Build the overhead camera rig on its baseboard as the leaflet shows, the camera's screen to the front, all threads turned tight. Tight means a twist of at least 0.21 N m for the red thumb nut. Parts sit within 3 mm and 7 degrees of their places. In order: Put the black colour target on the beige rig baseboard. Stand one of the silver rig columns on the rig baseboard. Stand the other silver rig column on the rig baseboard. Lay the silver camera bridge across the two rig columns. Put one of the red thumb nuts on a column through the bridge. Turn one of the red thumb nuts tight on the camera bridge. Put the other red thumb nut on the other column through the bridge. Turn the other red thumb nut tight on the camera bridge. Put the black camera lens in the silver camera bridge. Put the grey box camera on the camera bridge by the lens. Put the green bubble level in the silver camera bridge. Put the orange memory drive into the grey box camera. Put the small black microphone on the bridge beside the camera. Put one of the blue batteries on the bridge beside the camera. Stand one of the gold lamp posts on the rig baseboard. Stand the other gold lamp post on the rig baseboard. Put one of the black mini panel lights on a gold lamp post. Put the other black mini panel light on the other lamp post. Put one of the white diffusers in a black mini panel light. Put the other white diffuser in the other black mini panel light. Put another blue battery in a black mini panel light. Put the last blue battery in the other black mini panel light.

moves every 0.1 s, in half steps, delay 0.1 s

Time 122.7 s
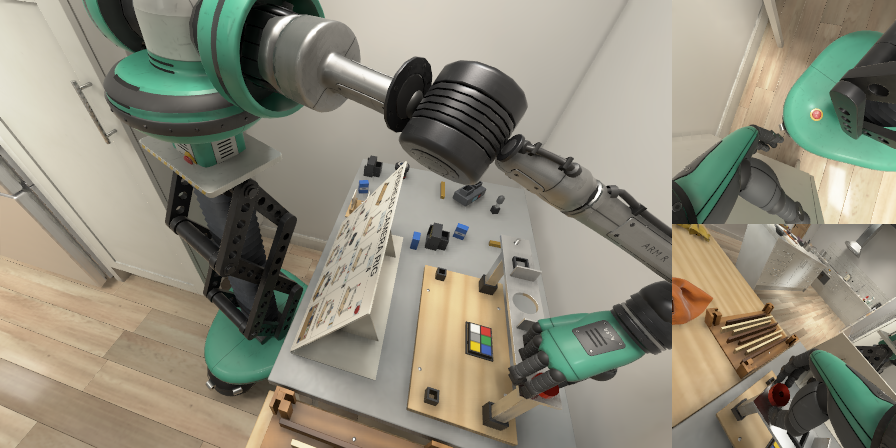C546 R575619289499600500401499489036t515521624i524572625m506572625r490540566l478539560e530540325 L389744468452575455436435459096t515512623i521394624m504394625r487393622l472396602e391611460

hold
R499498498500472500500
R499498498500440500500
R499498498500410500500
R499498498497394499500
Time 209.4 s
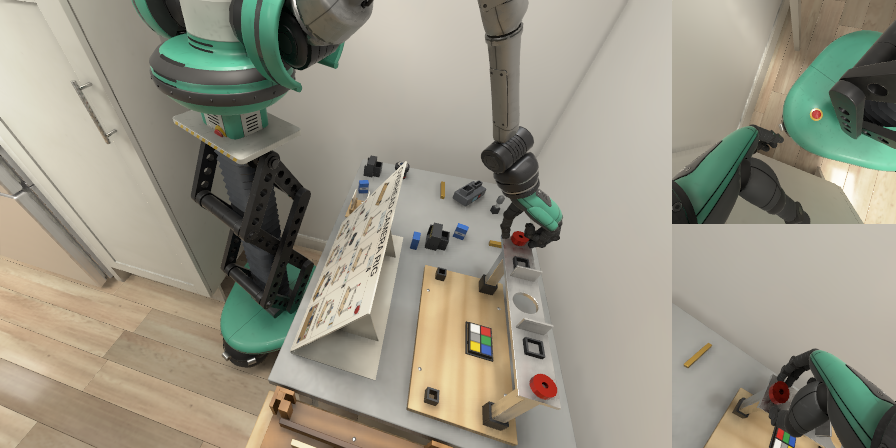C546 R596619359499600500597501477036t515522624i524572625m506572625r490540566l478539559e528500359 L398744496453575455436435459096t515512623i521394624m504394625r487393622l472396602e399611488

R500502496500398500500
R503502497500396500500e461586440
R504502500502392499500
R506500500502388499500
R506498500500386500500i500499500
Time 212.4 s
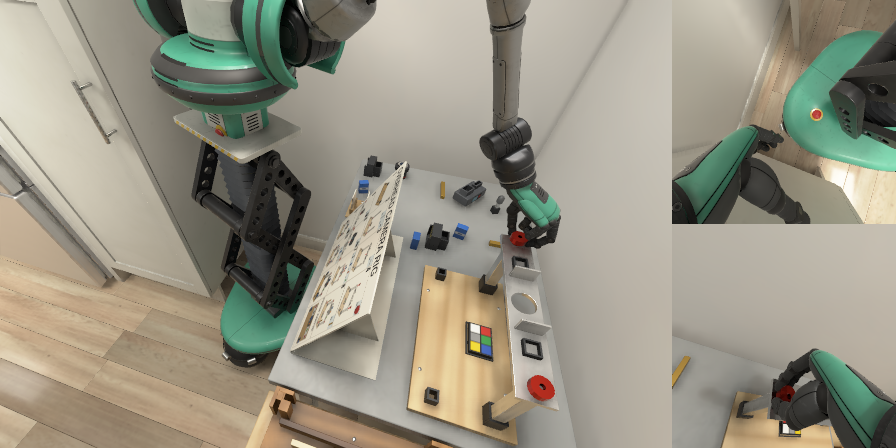C546 R597619360501600500575500434014t517533624i523555624m506568625r490542556l478542551e536498369 L398744496453575454436435459096t515512623i521394624m504394625r487393622l472396602e399611488

Rt499527488i498493497m499482493
Rt498526489i499494497m499483493
Rt498525490i499494498
Rm498484494
Rt498517494i499496498m499489496
R496502489t499504499i499499499m500497499
R496500489t500499500i500501500m501500500
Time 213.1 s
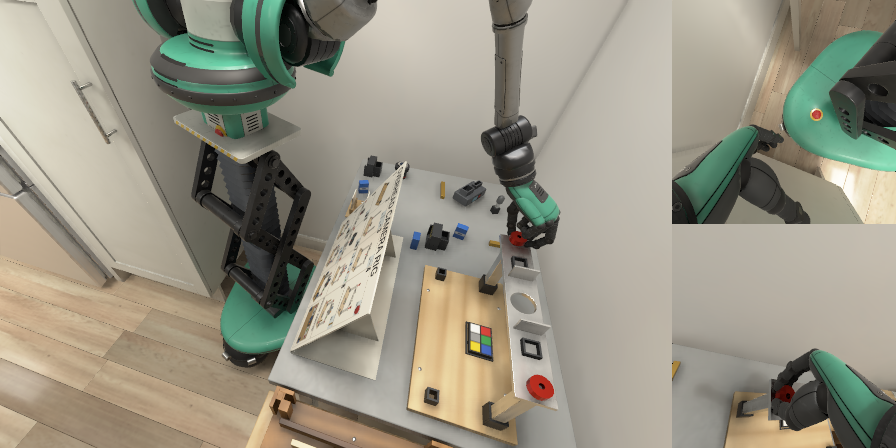C546 R597619360501600500573500432015t516532624i524556624m506568625r490543556l478542551e536498370 L398744496453575454436435459096t515512623i521394624m504394625r487393622l472396602e399611488

Rt500499500i500501500m500501500
Rt499499500i500502500m500502500
Rt499499500i500502500m500502500
Rt497503500i499501501m499498500r500497510l501497509
R500504494t499519494i498493498m498490497r500498508l501498507
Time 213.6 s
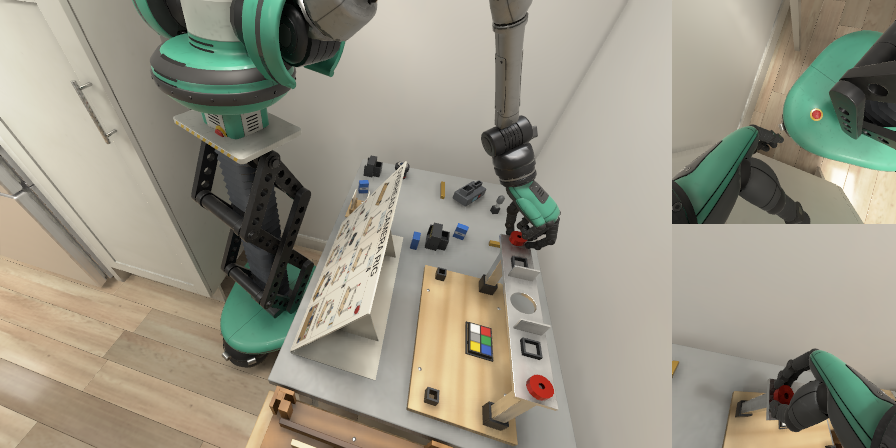C546 R596619360500600500573500432023t518528624i525560624m507571625r490543556l478542551e535497370 L398744496453575455436435459096t515512623i521394624m504394625r487393622l472396602e399611488

R500506494t501533487i496485495m498483494r500499504l501499504
Rt503539481i496481492m499481492r500500497l501500498
Rr500500497l501500498
Rm500481492r500500497l500500498
Rt502537482r500501497l500500498
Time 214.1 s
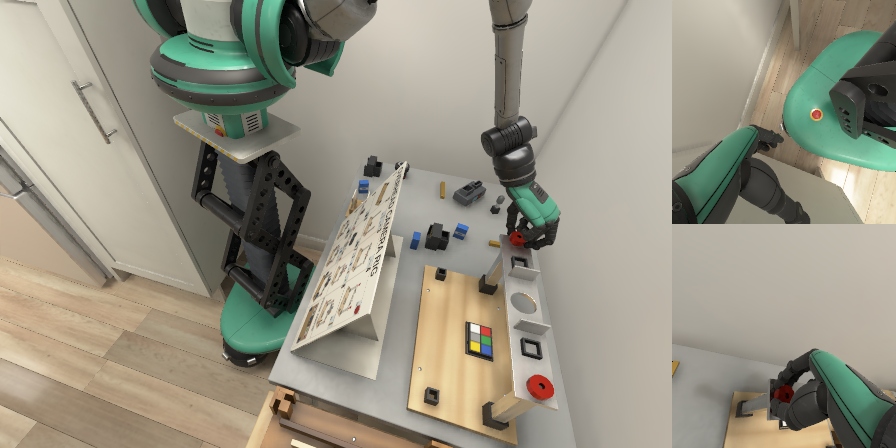C546 R596619360500600500573500432017t518532624i524558625m506568625r490540561l479539555e536498370 L398744496453575454436435459096t515512623i521394624m504394625r487393622l472396602e399611488

Rt502535483i496484493m499482492
R499504492500506500500t501534484i497485494m499483493r500501497l500501498
R499504492500524500500t501532485i497486494l500501498
R499504492500546500500t501531487m499484494r500501498
R497504493501566502500t501530487i497488495m499484494l500501499e523518515
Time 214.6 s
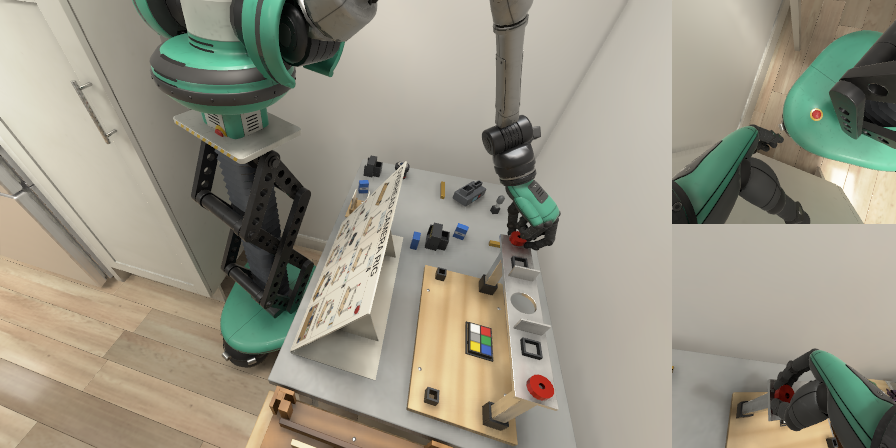C546 R597619360501600500566499425017t517531624i524557624m507568625r490542557l478540552e536498370 L398744496453575454436435459096t515512623i521394624m504394625r487393622l472396602e399611488

R497504493501576502500m499484494r500501499l500501499
R495504493501570502500t503529488i498489496
R493504494501556502500t504528488m500484494l500501499
R491504495501532502500t505528489
hold
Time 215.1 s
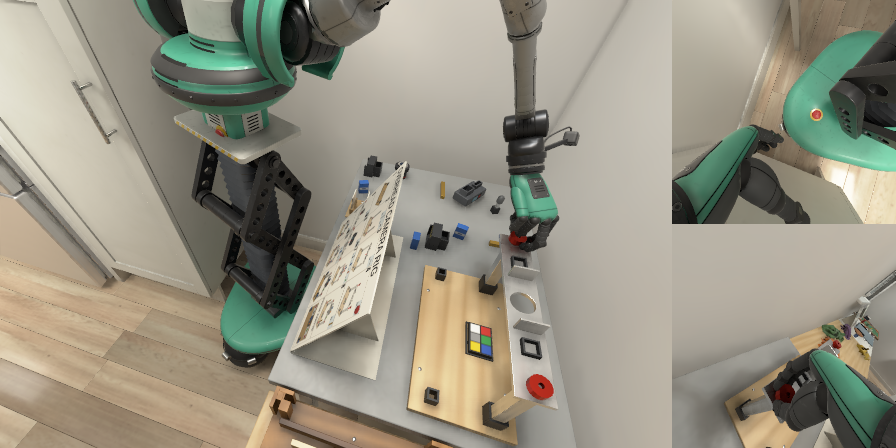C546 R597619360501600500516499401017t513532624i525556624m507570625r490543556l478542551e541504371 L398744496452575455436435459096t515512623i521394624m504394625r487393622l472396602e399611487

R492504497t506527489i497491496m498484494
hold
Rt507526490
Rt507528489i497490496
Rt505519494i498493498m500489497
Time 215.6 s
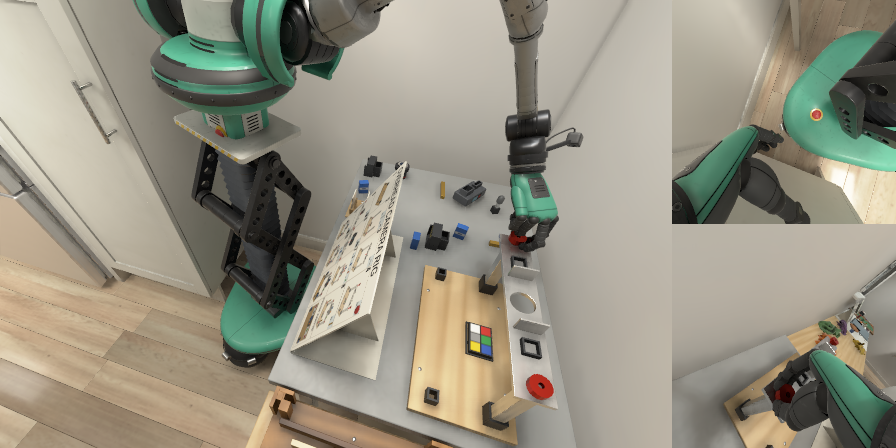C546 R597619360501600499515499401017t514532624i524557624m506570625r490543556l478542551e541504371 L398744496452575455436435459096t515512623i521394624m504394625r487393622l472396602e399611487

Rt501505499i500498499m500497499
Rt499499500i500501500m500501500
Rt499499500m500501500
Rt499498500i499502500m500502500
R494504496501500502500t500498500i499502500m500502500
Rt500492500i501510500m500507500r500499502l500499501
Rt501490500i499517500m500508499r500497503l501497503
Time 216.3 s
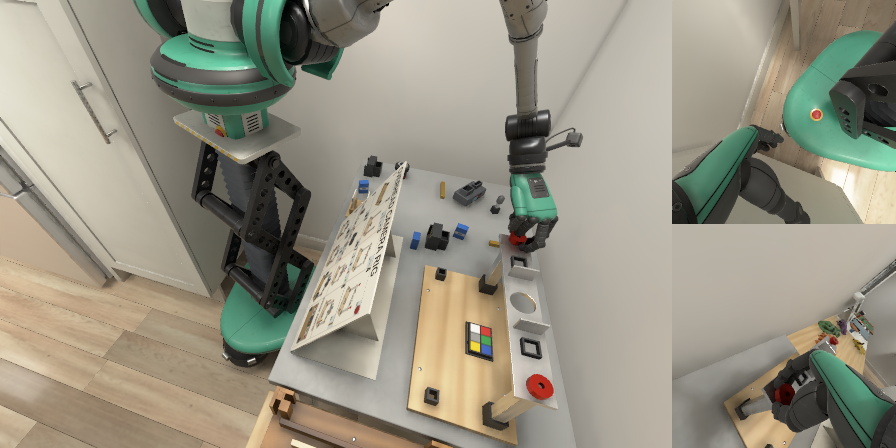C546 R597619360501600500515499401023t514528624i525559624m506573626r490543556l478542551e541504371 L398744496453575455436435459096t515512623i521394624m504394625r487393622l472396602e399611488

Rt501492500i498519500m500505499r500498506l500499504
R500500500i498510500m500500499r500499504l501498504
Ri499501500m500497500r500500503l501499506
Ri500497501m500496501r500501504
hold
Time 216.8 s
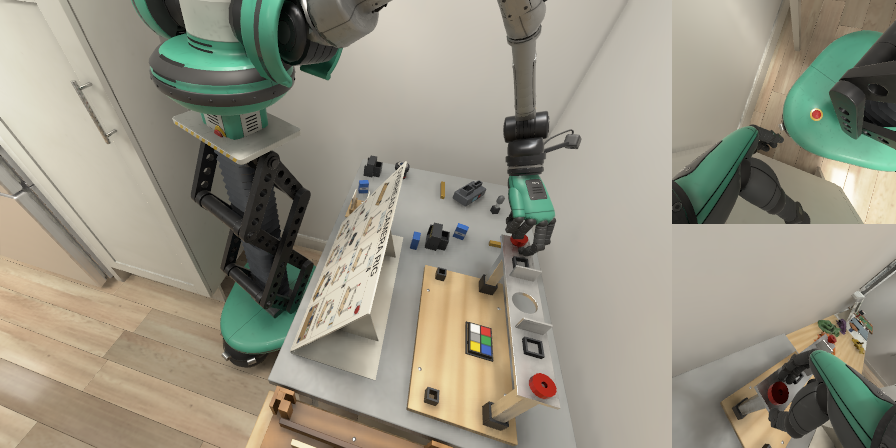C546 R596619359500600500515500401042t515519624i523576625m507577625r490540562l479539558e541505370 L398744496453575455436435459096t515512623i521394624m504394625r487393622l472396602e399611487

Rm500498500r500500502
Rr500500502
hold
Rr500500501
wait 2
R500500500500476500500t500503500i500497500m500497500
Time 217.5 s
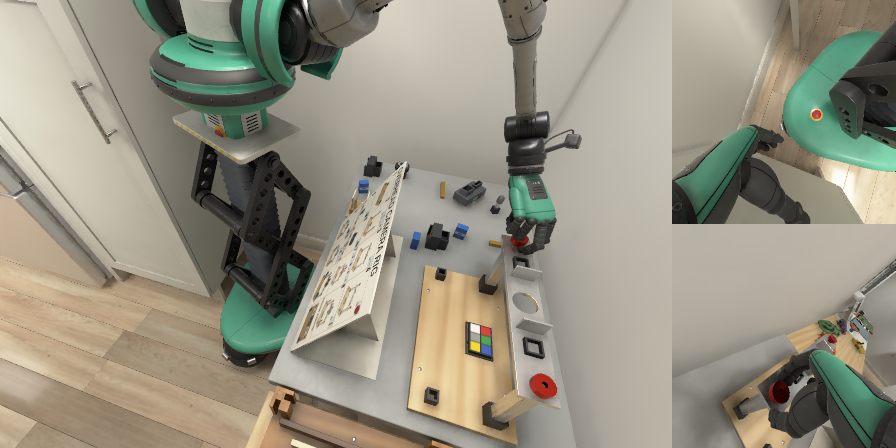C546 R596619359500600500515500401041t515519624i524575626m506575625r490541566l479539559e541505370 L398744496453575455436435458096t515512623i521394624m504394625r487393622l472396602e399611488

R502500499500450500500t501507499i500496499
R501498497499426498500t500501500i500498500m500498500
R499498498497412499500t501506499i500497499m500497499
R497498499498406501500t500498500i500501500m500500501
R500500500500406500500m500500501
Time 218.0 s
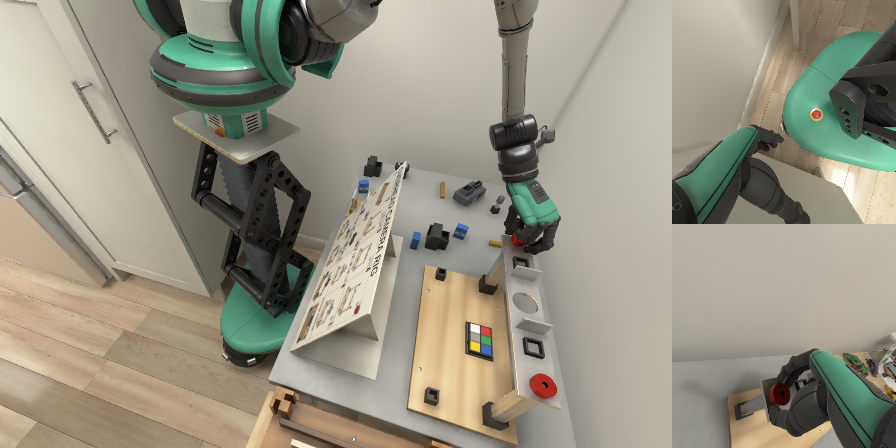C546 R596619359500600499565499424032t515524624i524571625m506571625r490541566l479539559e536498370 L398744496453575455436435458096t515512623i521394624m504394625r487393622l472396602e399611487

R499500498500406500500t500497501i500501501m500501501
R497502499500406500500t500501501i500499501m500497500
R497502497500418500500t500504500i500496500m500494499
R497502499500434500500t500505500i500494500
R500502500500462500500t500505500i500494500m500494500
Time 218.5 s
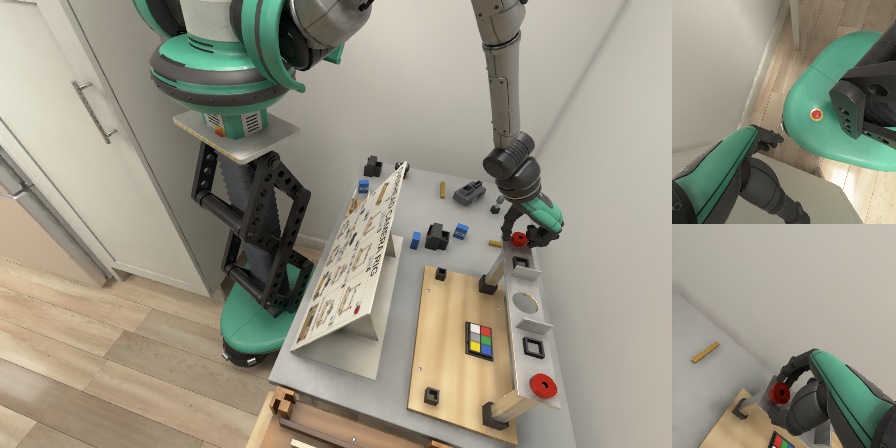C546 R596619359500600500599500485032t515523624i524571626m506569626r490541566l479539559e526501356 L398744496453575455436435458096t515512623i521394624m504394625r487393622l472396602e399611488

R500500500500486500500i500495500
R500500500500498500500t500507499i499496499m500497499
R501500502500504500500t501522493i498489496m499491496r500500498l500501498
R503498501502528499500t503534486i498483494m499486493r500500497l501500497
R503498501502556499500t503530488i498485495m499488494
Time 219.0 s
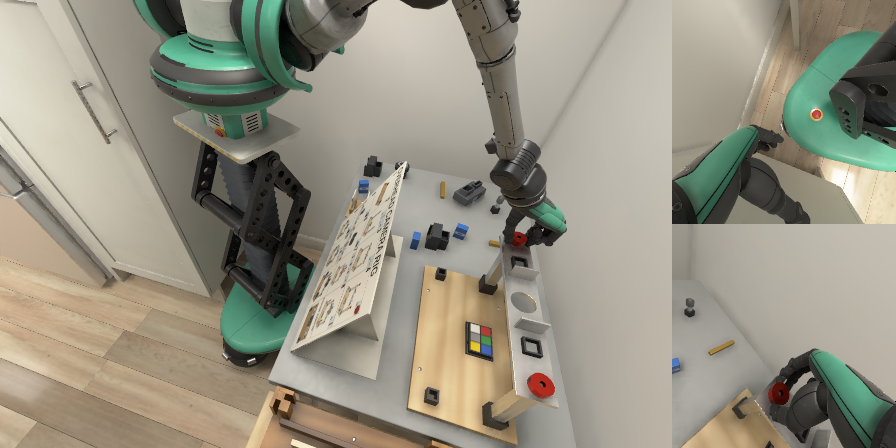C546 R596620359500600500600500502025t515526624i523567626m506565625r490541565l479539559e522504351 L398744496453575455436435458096t515512623i521394624m504394625r487393622l472396602e399611488

R503496503500582500500t504529489i498482495m500487495r500500497l501500497
R501496504500596500500t505527490r499500497e571468603
R500498504500592500500t508524491i498484495l500500498
R499498503500580500500t510522493i497488496m500489496r500500497l500500498
R497498503500550500500t513518495i497491497m499491497l500500498
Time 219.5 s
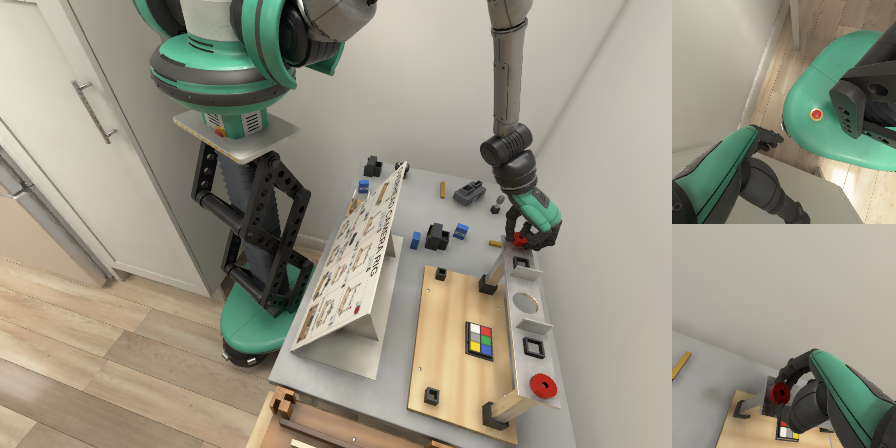C546 R597620359500600500580500440020t508530623i525564625m506564625r490540561l479539555e536497370 L398744496453575455436435458096t515512623i521394624m504394625r487393622l472396602e399611488

R499496503500522500500t514515496i497493497m499492497r500501497l500501498
Rt515512497i498493498m499493497l500501498
R501498502t514511497i498493498
Rt514512497i498491498r500501498l500501499
Rt513514496i498490497m500493497
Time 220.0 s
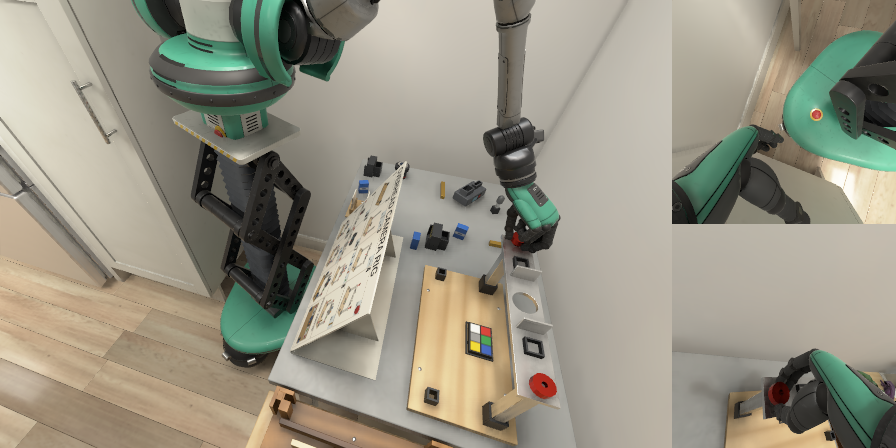C546 R596620358500600500564500423021t510529623i524566625m506564625r490541557l479540552e539498374 L398744496453575455436435458096t515512623i521394624m504394625r487393622l472396602e399611488

R502496506500506500500t513519494i498488496m500491496r500501499l500501499
R505496502500542500500t513519494i498487496r499502499e504516488
R505496502502580499500t514520494m499490496
R500498506503570501500i497487496
Rt515519494i496486496m500494498
